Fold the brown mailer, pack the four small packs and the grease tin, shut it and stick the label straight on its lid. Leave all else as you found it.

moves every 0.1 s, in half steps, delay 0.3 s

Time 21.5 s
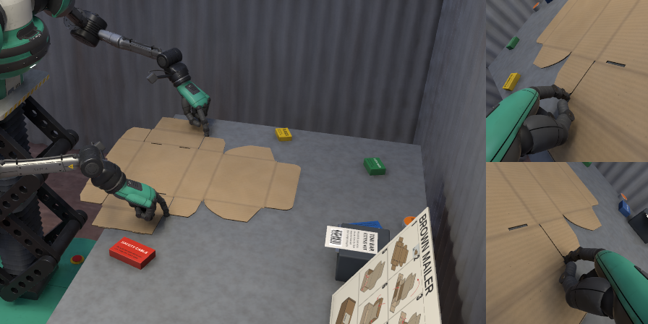C532 R450735557502600500597498525000t533578594i531609621m505540564r490538559l478537554e346680528 L475736679502600498419503558000t533422594i532390621m506460564r490462559l478462554e385683741

R511482495501500512500 L505482504504500512500
R517466493504498512500i497494502 L511464505503500515500i496510503
R520456490505498511500i498501500 L514452502502500513500i498502501
R514464492504500509500i499506498 L510458500501498509500i500492498
R506482498502500503500i500506498 Li501490497
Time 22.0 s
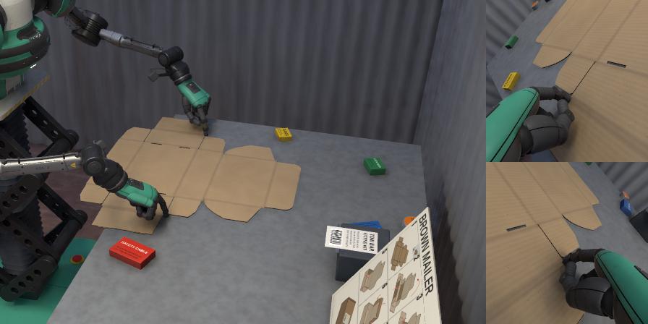C532 R451734556498600501597502524000t533578594i530604623m505540564r490538559l478537554e348680527 L475734679499600499419500558000t533422594i529397624m506460564r490462559l478462554e386682741

Ri500504498 L500494500498500501500i501492497
R500500500i500502499
hold
Rt500499503 L500502500
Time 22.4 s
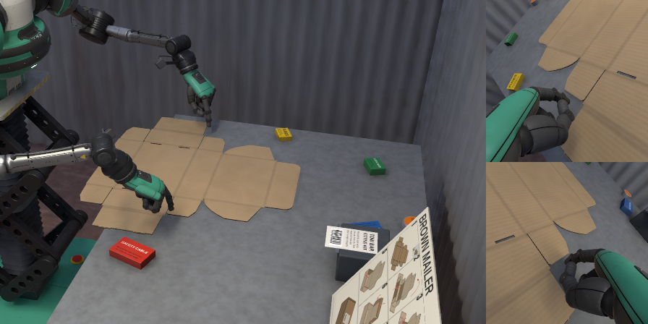C532 R454727555493600504597506525000t533578594i529608622m505540564r490538559l478537554e353678527 L477727679492600500419494558000t533422594i528394623m506460564r490462559l478462554e391681741

Rt499485516i496500501m500500502
Rt493456531i491498502m501501505r500500502l500501501
Rt487429528i489496502m501501506r500501505l501500501
Rt486427514i492496502m501502507l501501504
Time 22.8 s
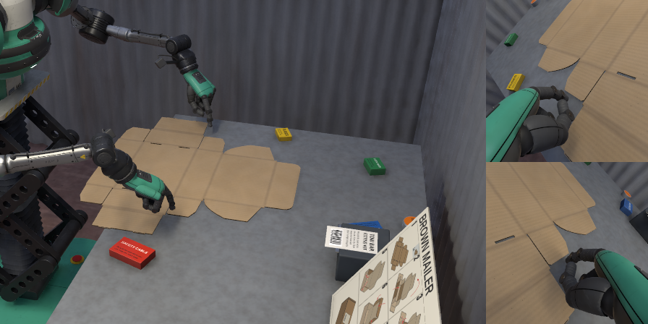C532 R454727555493600504597506525000t533578595i529610622m505540564r490538559l478537554e353678527 L477726679492600499419494558000t533422594i529391621m506460564r490462559l478462554e391680741

Rt488449500i495497501
Rt493474495m500502504
Rr500501501
Rr500501501l500501501
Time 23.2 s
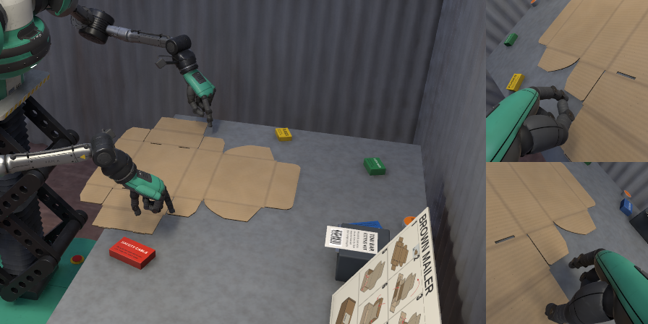C532 R454727555493600504597506525046t522514628i518607624m506541570r490538563l479537556e353678527 L477727679492600499419494558000t533422594i529391621m506460564r490462559l478462554e391681741

R509494499509506506500t499508501i499495501r500501502l500501501 L478498494496510498500
R526484496525518517500t500515501i500490501 L439496485488528497500
R541476495537526523500t500516501i500488501 L413496477480540497500
R545472494539528523500t500513500i500487500 L407498474478544497500
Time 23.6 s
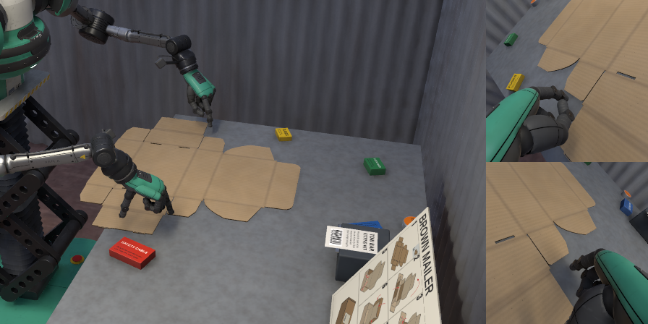C532 R454727555493600504597506525071t515488623i516605624m506543574r490539564l479538559e353678527 L477727679492600499419494558000t533422594i529391621m506460564r490462559l478462554e391681741

R545474494541528525500t500512500i500487500 L409502467482544499500
R544474493541528525500t500508500i500488500 L414506457488542504500
R541480495539528523500t500505500i500494500 L415512448493540508500
R536488496537530523500t500504500i500496500 L415514445496538508500
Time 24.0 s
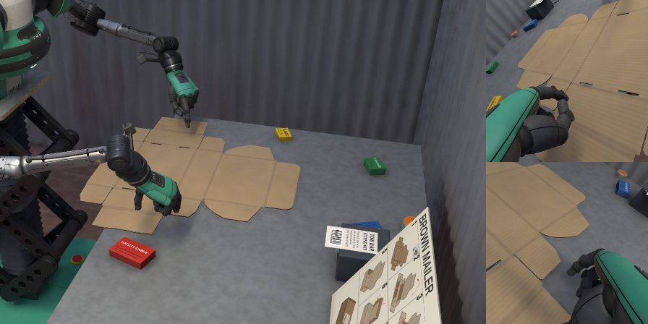C532 R461722554481594529598517511048t515505624i515592625m506543574r490540566l478539559e363680530 L461726674494599489436505577000t533422594i529391621m506460564r490462559l478462554e382676749

R532494496534534522500t501513499i501489499m500500498r500501498l501500498 L422518448496534508500
R529500496533536521500t500501500i500497500m500501500r500501500l501500500 L434524457498526507500
R528506497531538522500t500497500i500502500m500500501r500500501 L453530470498518504500
R526508498531538522500m500500501l500500501 L473536483
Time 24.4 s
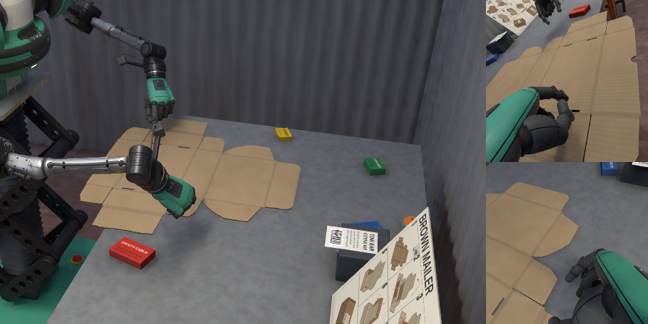C532 R469718554475579556595531499035t515513624i515581625m506543574r490540566l478539559e376679535 L444728665488598486459508591000t533422594i529391621m506460564r490462559l478462554e379676750

R526506496531538522500 L488540494
R528506497531538522500 L494540499
R528508497531538522500 L498530501
R526510498533538521500
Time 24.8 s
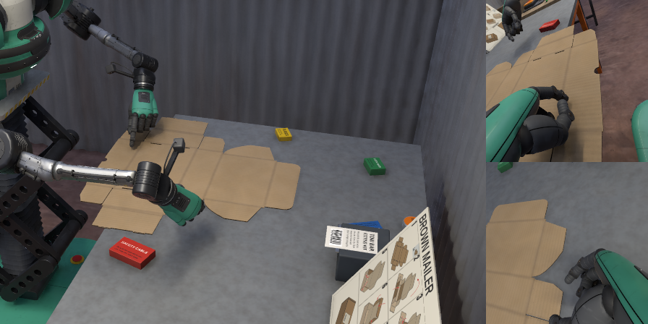C532 R477718554484555582584551483032t515515624i515579625m506544574r490540566l479539559e382679539 L431734657482598487475509596000t533422594i529391621m506460564r490462559l478462554e378680747

R525514504531540519500 L501504502
R525520511529542519500
R525524517527544517500
R527522517526544516500
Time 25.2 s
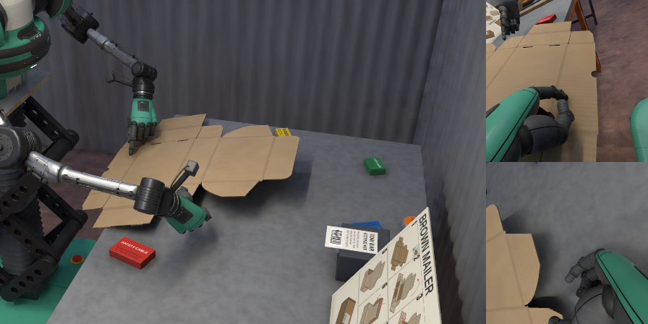C532 R483718554500534594570567476034t515514624i515580625m506544574r490540566l479539559e385679543 L430740657482597486475509596000t533422594i529389621m506460564r490462559l478462554e377681745

R521518515519534513500
R509508506510516507500 Li499502501
hold
R500500500
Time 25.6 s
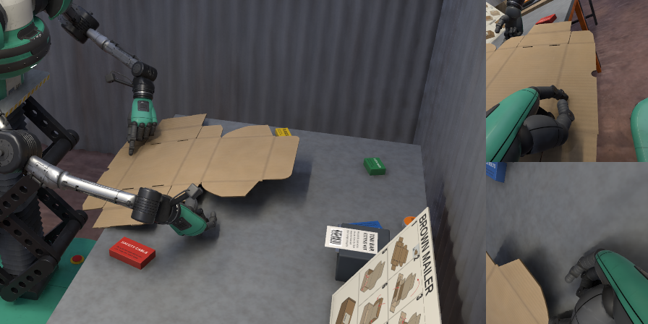C532 R490722557531513594549583473034t515514624i516580625m506544574r490540566l479539559e383684547 L430741657482597486475509596000t533422594i529389621m506460564r490462559l478462554e377681745

Li499503501
R505494511
R514484529
R522482543
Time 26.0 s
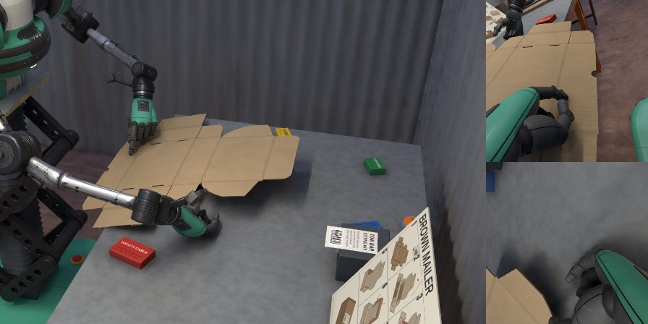C532 R492723558537509592545585474034t515514624i516580625m506544574r490540566l479539559e383685548 L430741657482597486475509596000t533422594i529389621m506460564r490462559l478462554e377681745

R525490548
R524494542
R516490528500502500500 Li499503502
R509482516
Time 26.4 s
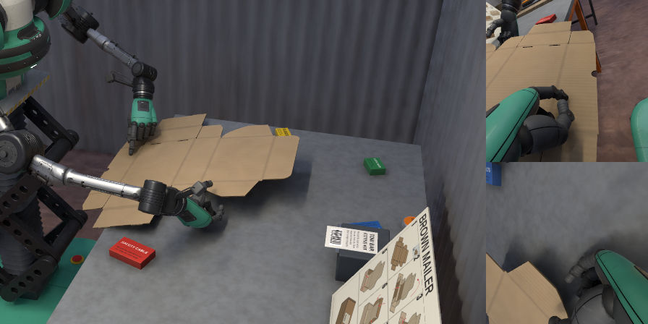C532 R495720565537509592545585473034t515514624i516580625m506544574r490540566l479539559e384685550 L430741657482597486475509596000t533422594i529389621m506460564r490462559l478462554e377681745

R504478509 Li498504502
R502482506 L499488498500496500500i499501500
R500492503 L498468497500490497500i499502500
L503458490499482496500i499501500
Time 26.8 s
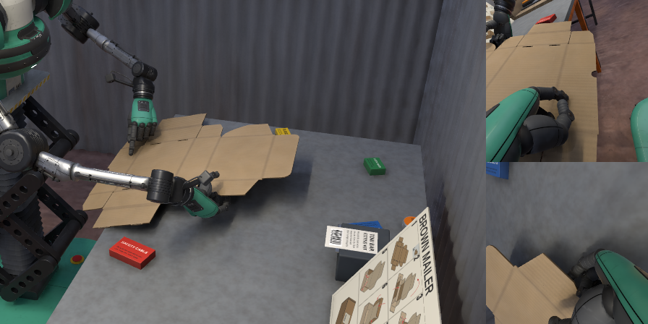C532 R498718571538509592545585473034t515514624i516580625m506544574r490540566l479539559e385685553 L431741657482597486475509596000t533422594i529390622m506460564r490462559l478462554e377681745

L513460481499476491500i500499499e483504500
L527468466498468487500i501498499
Ri499499500 L539478452495460484500
L548488447494458482500
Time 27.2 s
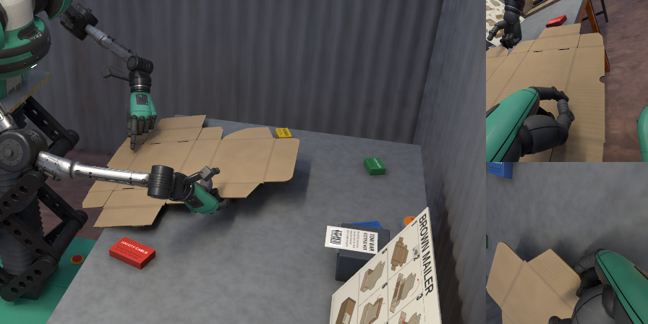C532 R498716571538509592545585473034t515514624i515581625m506544574r490540566l479539559e385685552 L431734655486598484466510593000t533422594i528392622m506460564r490462559l478462554e376679747

L548500450497462482500
R500498500 L542514459499470486500
L533524471500480490500
L521530482500488493500
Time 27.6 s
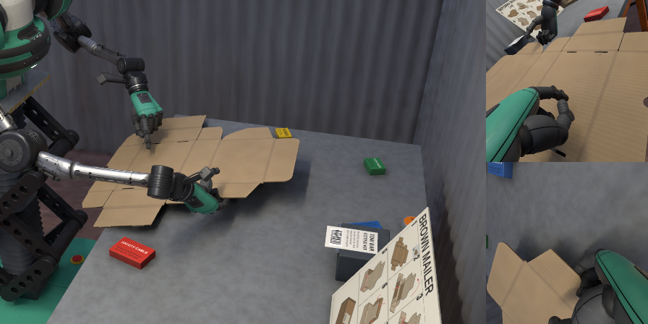C532 R498716571538509592545585473034t515513624i515581625m506544574r490540566l479539559e385686552 L441730645503598480442518580000t533422594i529390621m506460564r490462559l478462554e371688740

Ri501499501 L509532491
L502534499
L498536501
L498532501
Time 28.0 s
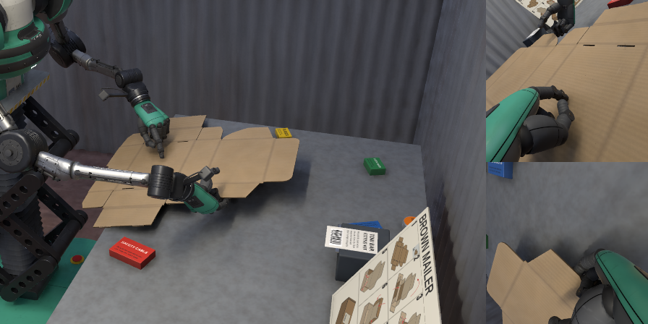C532 R498716571538509592545585473034t515513624i514581625m506544574r490540566l479539559e385686552 L448735640511597480433522571000t533422594i529390621m506460564r490462559l478462554e368696728

Ri501496500 L497524500i500503502
Li500503502
Ri501494499 Li500505502
Ri500494499 Li500507503
